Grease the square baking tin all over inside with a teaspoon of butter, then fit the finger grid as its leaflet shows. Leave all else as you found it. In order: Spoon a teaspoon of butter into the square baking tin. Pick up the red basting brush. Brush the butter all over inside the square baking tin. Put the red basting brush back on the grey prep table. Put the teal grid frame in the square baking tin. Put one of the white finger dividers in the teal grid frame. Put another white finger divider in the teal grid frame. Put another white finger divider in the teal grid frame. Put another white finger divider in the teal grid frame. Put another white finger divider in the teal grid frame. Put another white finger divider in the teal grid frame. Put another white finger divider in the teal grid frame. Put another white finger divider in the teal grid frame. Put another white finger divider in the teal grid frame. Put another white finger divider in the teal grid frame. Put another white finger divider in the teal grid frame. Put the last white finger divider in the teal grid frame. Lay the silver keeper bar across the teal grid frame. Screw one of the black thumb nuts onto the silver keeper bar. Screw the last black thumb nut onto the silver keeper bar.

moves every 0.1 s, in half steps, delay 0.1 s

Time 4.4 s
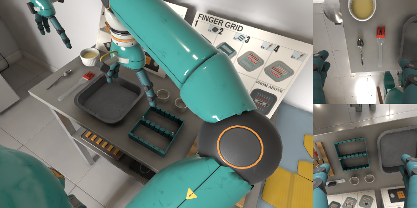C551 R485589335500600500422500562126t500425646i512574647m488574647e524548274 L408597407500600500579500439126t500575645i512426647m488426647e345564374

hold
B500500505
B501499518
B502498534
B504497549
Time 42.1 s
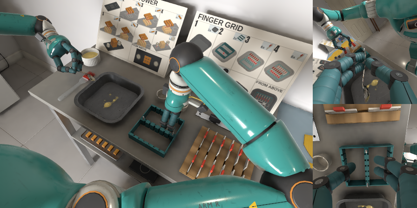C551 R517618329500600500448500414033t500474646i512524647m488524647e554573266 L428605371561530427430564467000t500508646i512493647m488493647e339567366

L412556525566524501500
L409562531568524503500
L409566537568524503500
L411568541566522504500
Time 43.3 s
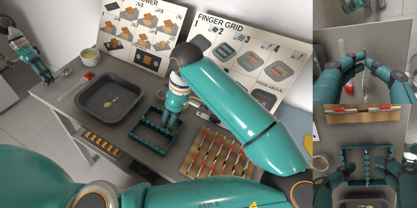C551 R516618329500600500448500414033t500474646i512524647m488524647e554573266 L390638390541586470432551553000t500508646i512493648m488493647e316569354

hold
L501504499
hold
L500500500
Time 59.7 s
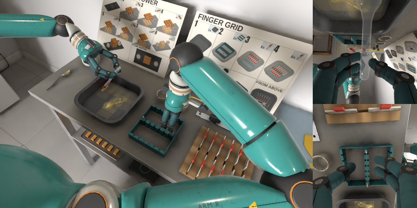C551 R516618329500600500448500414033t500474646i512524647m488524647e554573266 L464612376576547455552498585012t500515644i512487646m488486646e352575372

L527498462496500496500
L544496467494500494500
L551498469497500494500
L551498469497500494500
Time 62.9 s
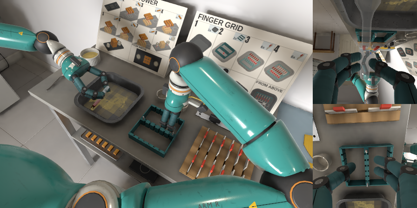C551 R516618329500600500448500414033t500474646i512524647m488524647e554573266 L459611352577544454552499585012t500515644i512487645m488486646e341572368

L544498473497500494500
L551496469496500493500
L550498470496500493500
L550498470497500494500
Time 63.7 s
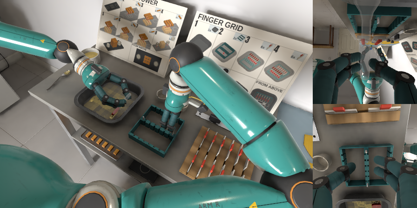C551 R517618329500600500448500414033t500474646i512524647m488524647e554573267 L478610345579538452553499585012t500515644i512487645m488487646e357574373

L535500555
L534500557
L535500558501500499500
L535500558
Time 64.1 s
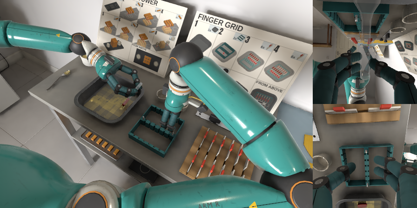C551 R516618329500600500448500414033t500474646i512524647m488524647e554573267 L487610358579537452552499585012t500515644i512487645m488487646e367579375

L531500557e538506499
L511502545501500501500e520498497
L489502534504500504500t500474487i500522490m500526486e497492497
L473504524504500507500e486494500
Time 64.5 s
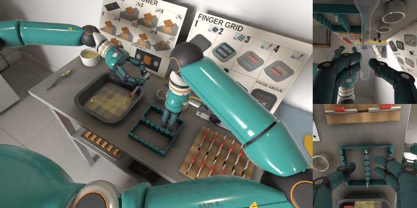C551 R517618329500600500448500414033t500474646i512524647m488524647e554573267 L490610368579538452553499585012t500515644i512487645m488487646e373580374

L466504514504500507500e473490499
L465502487
L465502459501500501500
L465500445
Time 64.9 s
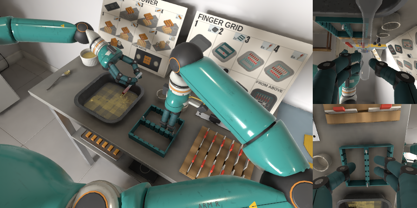C551 R517618329500600500448500414033t500474646i512524647m488524647e554573267 L483611367577543453553499585012t500516645i512487645m488487646e367577374

L465502442
L465502442
L466500443
L466500443
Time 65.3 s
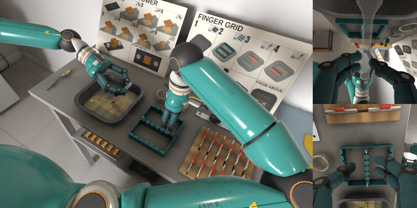C551 R516618329500600500448500414033t500474646i512524647m488524647e554573266 L475611355577543453552498585012t500516645i512487645m488487646e357574373

L472500446
L494498458497500497500
L516498470494500494500
L523500480496500493500
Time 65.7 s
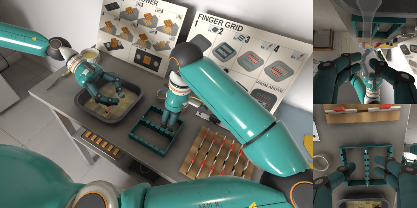C551 R516618329500600500448500414033t500474646i512524647m488524647e554573266 L472611345578541453552499585012t500516645i512487645m488487646e352572371

L516498490
L490500507501500501500
L466502523503500506500
L455506528504500507500e465482487
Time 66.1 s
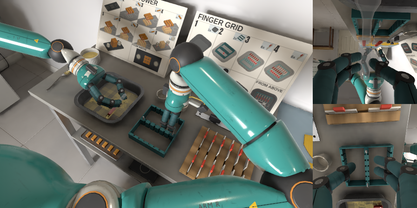C551 R517618329500600500448500414033t500474646i512524647m488524647e554573267 L472610344578541453552498585012t500516645i512487645m488487646e353573372

L456506530506500508500e466480486
L475506537504500507500
L496504547503502506500
L517502554
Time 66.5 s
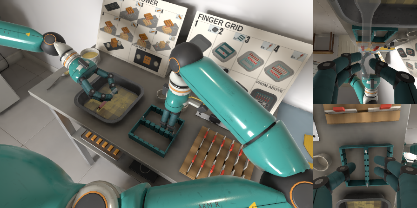C551 R516618329500600500448500414033t500474646i512524647m488524647e554573267 L465612352576546455552498585012t500516645i512487645m488487646e347570370

L531500557
L537500557
L535500558
L535500558
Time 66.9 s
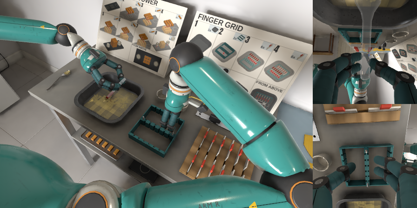C551 R516618329500600500448500414033t500474646i512524647m488524647e554573267 L472612366575547454553499585012t500516645i512487645m488487646e357574373

L532500555
L514500548
L494498542
L475498534
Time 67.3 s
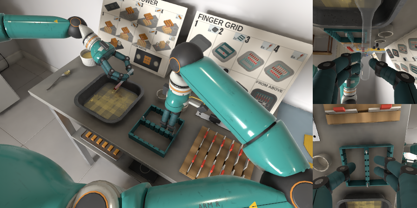C551 R517618329500600500448500414033t500474646i512524647m488524647e554573267 L476612376575547454553499585012t500516645i512487645m488487646e363576374

L462500524e473500499
L458502503e460492494
L459502476
L462500456
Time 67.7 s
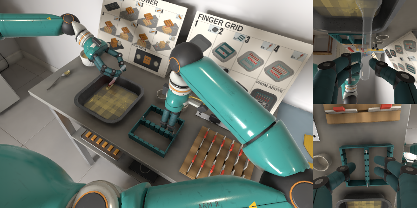C551 R516618329500600500448500414033t500474646i512524647m488524647e554573267 L468612378575547454553498585012t500516645i512487645m488487646e357576373

L463500446
L466502443
L466502443t500473486i500520491
L465500442
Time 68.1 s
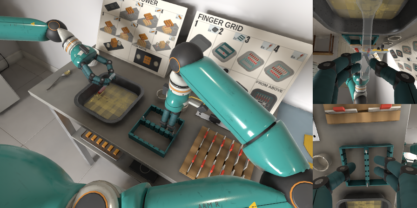C551 R516618329500600500448500414033t500474646i512524647m488524647e554573267 L460612367575547455552498585012t500516645i512487645m488487646e346574371

L465498448499500499500
L460484480494500492500
L460468520490500484500
L472466554486500480500e475526497
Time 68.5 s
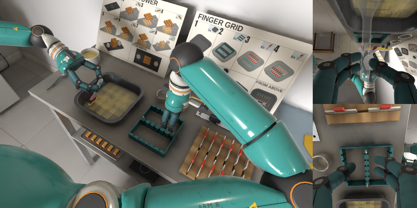C551 R517618329500600500448500414033t500474646i512524647m488524647e554573266 L452609360578543454552498585012t500516645i512487646m488487646e336573367

L487470569486502477500
L497478565489502480500
L501486552492500486500
L501492530494500492500
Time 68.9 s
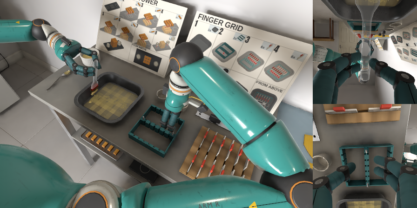C551 R517618329500600500448500414033t500474646i512524647m488524647e554573267 L449603374583526450552498585012t500516645i512487646m488487646e334581369

hold
hold
L500500500
hold
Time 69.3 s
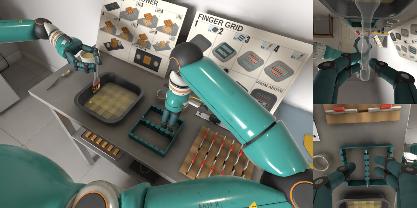C551 R516618329500600500448500414033t500474646i512524647m488524647e554573267 L449602375583524449552499585012t500516645i512487646m488487646e335582369

hold
hold
hold
hold
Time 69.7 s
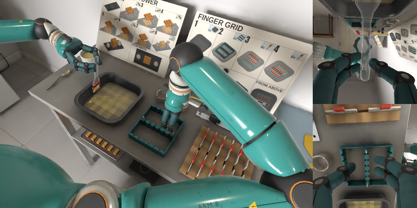C551 R516618329500600500448500414033t500474646i512524647m488524647e554573267 L449602375583524450552499585012t500516645i512487646m488487646e335582369

hold
hold
hold
hold
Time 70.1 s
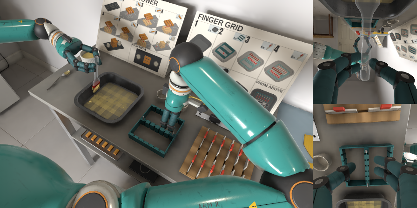C551 R516618329500600500448500414033t500474646i512524647m488524647e554573267 L449602375583524450552499585012t500516645i512487646m488487646e335582369

hold
hold
hold
hold
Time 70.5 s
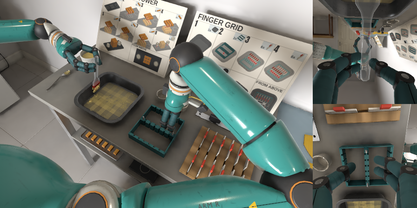C551 R516618329500600500448500414033t500474646i512524647m488524647e554573267 L449602375583524450552499585012t500516645i512487646m488487646e335582369

hold
hold
L487504507
L473508513
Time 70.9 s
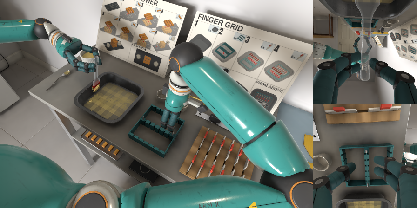C551 R517618329500600500448500414033t500474646i512524647m488524647e554573267 L448603376583524450552499585012t500516645i512487646m488487646e334582369

L463508500503500500500
L459506482
L459502465500500500500
L463502455
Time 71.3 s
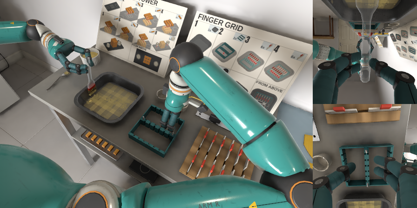C551 R517618329500600500448500414033t500474646i512524647m488524647e554573267 L441604374583524450552497585012t500516645i512487646m488487646e329583366

L475502452
L487500450
L501500453499502499500
L513500456e497496497
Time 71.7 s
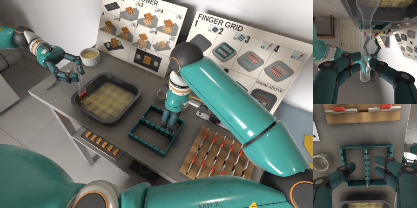C551 R516618329500600500448500414033t500474646i512524647m488524647e554573266 L436604363583524450552498585012t500516645i512487646m488487646e321582361

L524500462497500497500e506494503
L533498467496500496500
L537498472494500492500
L538500476493500487500
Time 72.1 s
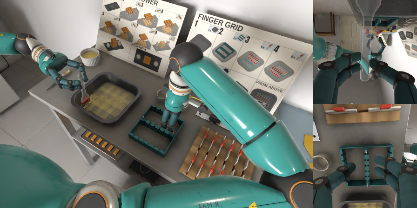C551 R516618329500600500448500414033t500474646i512524647m488524647e554574267 L442604355584520449552498585012t500516645i512487646m488487646e322582362

L538500476490500484500
L538500476490500484500
L538500479490500484500
L538500479490500484500
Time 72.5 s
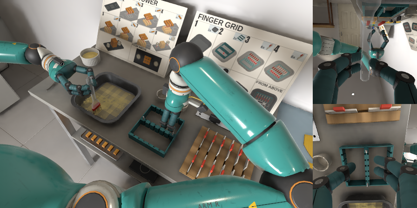C551 R516618329500600500448500414033t500474646i512524647m488524647e554574267 L451603350585507448552497585012t500516645i512487646m488487646e327588366

L534502483490500484500
L528504489489500483500
L527506496487498482500
L528506506487498482500
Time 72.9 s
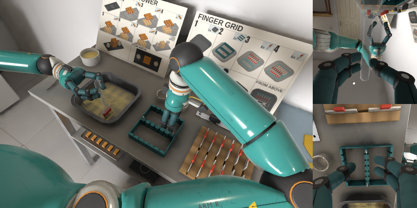C551 R516618329500600500448500414033t500474646i512524647m488524647e554574267 L458604347585492448552498585012t500516645i512488646m488487646e333599370

L530504518490500484500
L531504531494500489500
L531504540496500493500e538512510
L530502547
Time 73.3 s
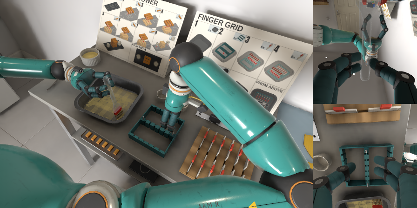C551 R516618329500600500448500414033t500474646i512524647m488524647e554574267 L465605352584481449552498586012t500516645i512487646m488487646e340610372

L524500541
L516500527
L497500492
L480500458
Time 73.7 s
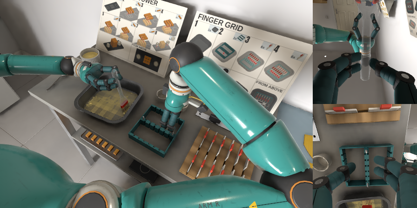C551 R517618329500600500448500414033t500474646i512524647m488524647e554573267 L469605359584480449552498585012t500516645i512487646m488487646e347610374

L472500449
L472498455503500503500
L470496467506500508500
L467494479507500513500
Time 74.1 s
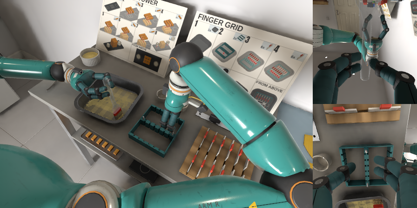C551 R516618329500600500448500414033t500474646i512524647m488524647e554573266 L463605349584482449552498586012t500516645i512488646m488487646e340610372

L469494489508502517500
L472494497510502518500
L472496506511500517500
L467498516511500517500
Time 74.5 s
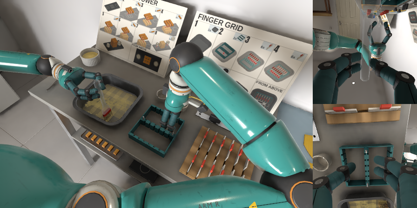C551 R517618329500600500448500414033t500474646i512524647m488524647e554573266 L456604347585496448552498585012t500516645i512487646m488487646e333599370

L465498521510500518500
L463498523510500516500
L462500524508500514500t500472485i500521489m500525487e477458480
L463500525508502514500
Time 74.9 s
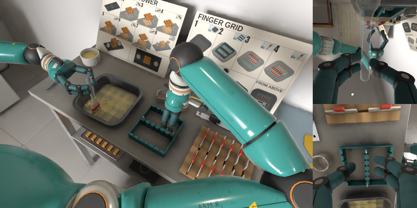C551 R516618329500600500448500414033t500474646i512524647m488524647e554573266 L448604351585510449552498585012t500516645i512487646m488487646e326589366

L463500525508502514500
L465502527507500513500
L465500530506500508500
L469500534504500504500
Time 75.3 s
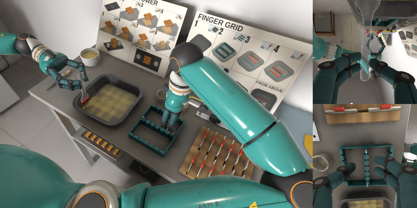C551 R516618329500600500448500414033t500474646i512524647m488524647e554573266 L440604357583521449552498585012t500516645i512487646m488487646e322582362

L482500541503500503500
L496500547501500504500
L510500550
L518500550
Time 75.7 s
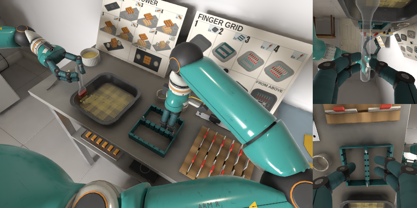C551 R516618329500600500448500414033t500474646i512524647m488524647e554573266 L437604367583524450552498585012t500516645i512487646m488487645e321582362

L530500552e541502524
L535500550e548500525
L524500530
L507500510
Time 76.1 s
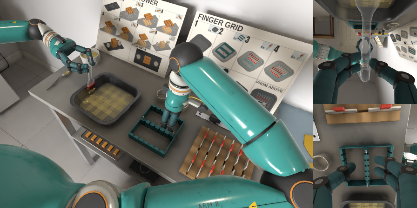C551 R517618329500600500448500414033t500474646i512524647m488524647e554573267 L443604377583524449553498585012t500516645i512487646m488487645e330582367

hold
hold
L513500527
L525500551
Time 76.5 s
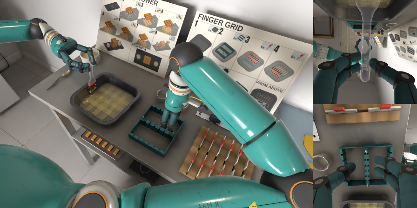C551 R516618329500600500448500414033t500474646i512524647m488524647e554573267 L444604378583524449552498585012t500516645i512487646m488487645e332582368

L530500558m500524488
L530500552
L534500540
L541498527501498499500
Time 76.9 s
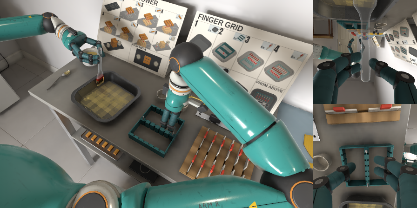C551 R516618329500600500448500414033t500474646i512524647m488524647e554573267 L450604390583524449553499585012t500516645i512487646m488487645e342585372

L547498513500498497500
L547500501499500496500
L544500490497500494500e533504507
L541498484496498493500
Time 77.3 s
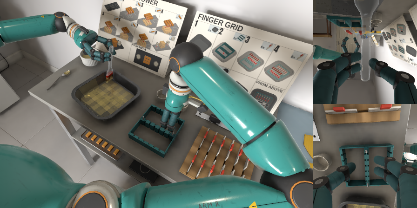C551 R517618329500600500448500414033t500474646i512524647m488524647e554573267 L460604392583522449553498585012t500516645i512487645m488487645e352587375

L540498477494498489500
L538500476493500487500
L538500476492500486500
L540500477490500484500
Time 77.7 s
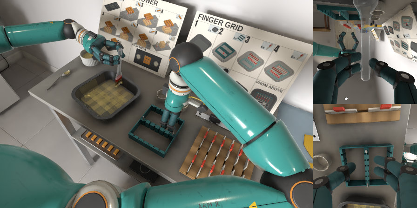C551 R516618329500600500448500414033t500474646i512524647m488524647e554573267 L469603387585513449552498585012t500516645i512487645m488487646e356590376

L538502476490500484500
L535502476492500483500
L527502479490500482500
L520504480489500480500
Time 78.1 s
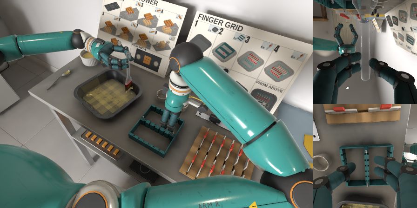C551 R516618329500600500448500414033t500474646i512524647m488524647e554573267 L477603382585499448552498585012t500516645i512487645m488487646e361597377

L511506477489500480500
L503508469490500482500
L493506462492500486500e479530496
L483502455494500492500
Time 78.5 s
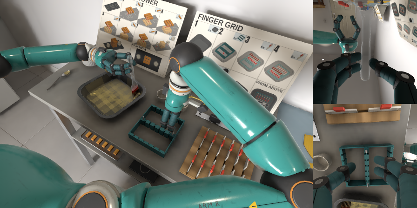C551 R517618329500600500448500414033t500474646i512524647m488524647e554573266 L479604376584483449552498586012t500516645i512487645m488487646e361607376

L475502452497500494500
L470502453
L480502472
L497500494
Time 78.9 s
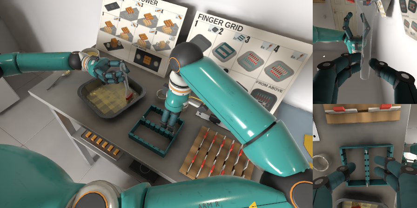C551 R516618329500600500448500414033t500474646i512524647m488524647e554573266 L473604366584480449551498586012t500516645i512487645m488487646e353610375

L517500520
L531500540
L530498547501502504500
L521496544503500506500i500520491
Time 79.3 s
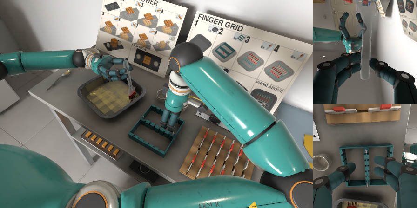C551 R516618329500600500448500414033t500474646i512524647m488524647e554573267 L477605372584480449552498585012t500516645i512487645m488487646e357610376

L511494540507498510500
L501496535508500514500
L493492530511500517500
L486496523511498520500
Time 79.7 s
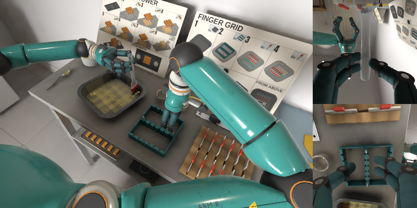C551 R516618329500600500448500414033t500474646i512524647m488524647e554573267 L479604380585490448553498585012t500516645i512487645m488487646e363604377

L476496521511498517500
L466496523510500516500
L462498524510500516500e480456497
L462498521510500516500e477458494
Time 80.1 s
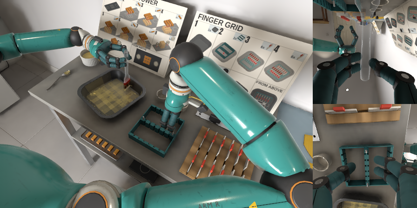C551 R516618329500600500448500414033t500474646i512524647m488524647e554573267 L473603385585505448552498585012t500516645i512487645m488487646e360596377

L460498520510500516500
L460500523508500514500
L460502523507500513500
L460502520506500511500
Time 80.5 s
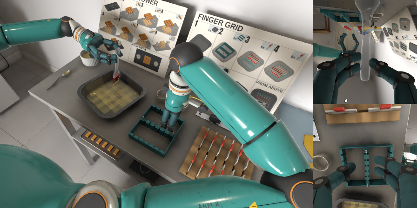C551 R516618329500600500448500414033t500474646i512524647m488524647e554573266 L464603390584518449552498585012t500516645i512487645m488487646e355588375

L456500513504500507500
L455500506
L455500491501500501500
L458500475503502503500
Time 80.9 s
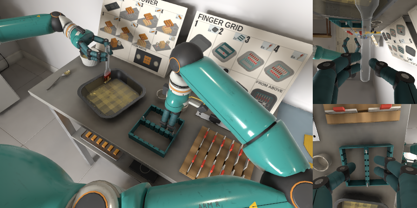C551 R517618329500600500448500414033t500474646i512524647m488524647e554573266 L453604391583523450552498585012t500516645i512487646m488487646e346586374

L462500462
L466502455
L468502448e446488477
L466500443e446486475
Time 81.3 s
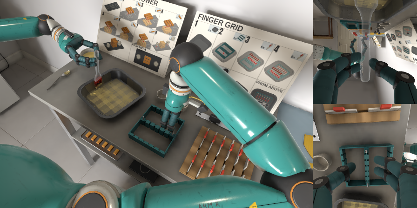C551 R517618329500600500448500414033t500474646i512524647m488524647e554573266 L447604383583524450552497585012t500516645i512487646m488487645e338584371

L463500443e446486472
L463500449
L476498470
hold
